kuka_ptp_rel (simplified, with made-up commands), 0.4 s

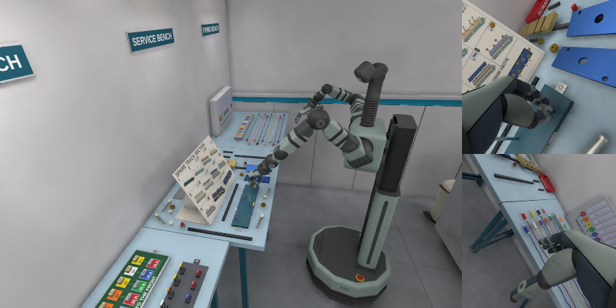R joints 156 82 50 110 74 -14 -83, 437 -374 149, -1 -1 -100, 90 43 -1, 81, tips 13 -10 103, 18 89 104, 3 90 105, -11 90 102. L joints 143 21 -15 104 -12 -2 -27, 545 341 44, 0 -1 -100, -100 8 0, 9, tips 12 -28 105, 20 -47 105, 5 -51 105, -9 -36 47. Torso joints 671. Base. Camera 148 1378 842, 40 -78 -48, -90 -43 -6

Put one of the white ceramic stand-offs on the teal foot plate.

L: PTP_REL {A1 -2.09, A2 0.50, A3 0.34, A4 -0.23, A5 -0.39, A6 1.73, A7 -0.47}
L: GRIP(0.0)
L: SET_thumb({thumb_x 0.1, thumb_y 0.8, thumb_z 0.1})
L: SET_index({index_x -0.2, index_y 0.1, index_z 0.5})
L: SET_middle({middle_x -0.5, middle_y 1.2, middle_z -0.5})
